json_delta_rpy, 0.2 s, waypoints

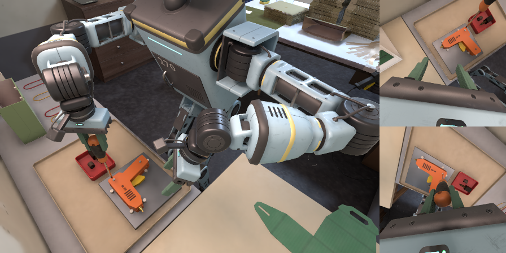R 508 104 240, 0 1 -100, 67 -74 -1, 32. L 426 304 206, 36 -34 -87, -70 -72 -1, 68. Base. Camera 606 555 712, -50 -49 -71, -70 71 1

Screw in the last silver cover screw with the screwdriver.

{"right": {"position": {"x": -4.8, "y": -2.4, "z": -10.0}, "rotation": {"roll": 0.0, "pitch": 0.0, "yaw": 11.7}, "grip": 0.01}, "left": {"position": {"x": -0.2, "y": -0.3, "z": -0.5}}, "base": {"forward": -0.1, "left": -0.1, "turn_left": 0.0}}
